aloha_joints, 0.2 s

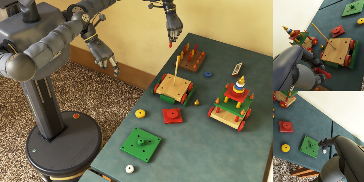R joints 116 10 -84 107 -99 97 -84, 437 62 315, 0 0 -100, 100 0 0, 96, tips 15 -12 123, 24 105 124, 6 106 125, -10 40 66, -22 39 59. L joints 51 93 -43 86 119 -65 -43, 477 524 221, 9 -5 -99, -83 55 -10, 5, tips 15 -35 124, 23 -56 125, 7 -55 125, -10 -41 57, -22 -41 52. Torso joints 645. Base. Camera 1106 -578 1101, -43 55 -71, 78 62 0
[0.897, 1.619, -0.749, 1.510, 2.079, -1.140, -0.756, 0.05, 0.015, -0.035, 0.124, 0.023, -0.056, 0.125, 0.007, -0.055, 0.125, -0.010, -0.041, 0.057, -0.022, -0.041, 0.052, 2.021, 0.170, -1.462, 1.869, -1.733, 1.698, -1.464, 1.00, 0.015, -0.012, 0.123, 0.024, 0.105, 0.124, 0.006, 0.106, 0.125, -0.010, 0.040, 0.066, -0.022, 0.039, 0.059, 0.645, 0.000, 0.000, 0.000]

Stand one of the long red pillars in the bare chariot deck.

[0.979, 1.688, -0.823, 1.696, 2.092, -1.093, -0.647, 0.00, 0.016, -0.045, 0.121, 0.022, -0.050, 0.123, 0.006, -0.050, 0.123, -0.010, -0.041, 0.057, -0.021, -0.041, 0.052, 2.021, 0.170, -1.463, 1.868, -1.734, 1.698, -1.464, 1.00, 0.015, -0.012, 0.123, 0.023, 0.106, 0.124, 0.006, 0.106, 0.125, -0.010, 0.040, 0.066, -0.022, 0.039, 0.059, 0.644, 0.000, 0.000, 0.000]
